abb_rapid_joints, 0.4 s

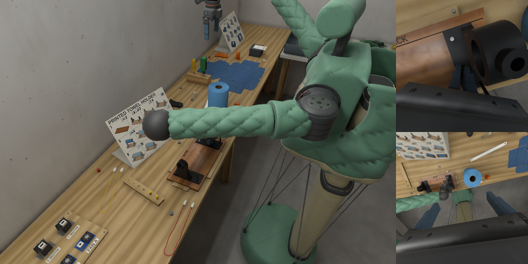R joints 119 43 -91 114 -63 98 -108, 629 -130 620, 0 0 -100, 0 -100 0, 110. L joints 90 29 -127 124 55 -58 -102, 553 32 46, 15 -9 -98, -50 -87 0, 8. Torso joints 849. Base. Camera 146 1041 1098, 32 -67 -67, -90 -43 -1
T_ROB_R: MoveAbsJ [119.5,43.5,-91.2,114.1,-62.9,98.4,-107.6], vmax, fine, tool0;
T_ROB_R: g_MoveTo 110.0;
T_ROB_L: MoveAbsJ [89.9,28.7,-126.6,123.7,55.3,-57.7,-102.4], vmax, fine, tool0;
T_ROB_L: g_MoveTo 8.1;
Set_torso [849.4];
Set_base [0.0,0.0,0.0];

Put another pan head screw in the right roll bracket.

T_ROB_L: MoveAbsJ [89.8,28.7,-126.6,123.6,55.2,-57.7,-102.5], vmax, fine, tool0;
T_ROB_L: g_MoveTo 15.2;
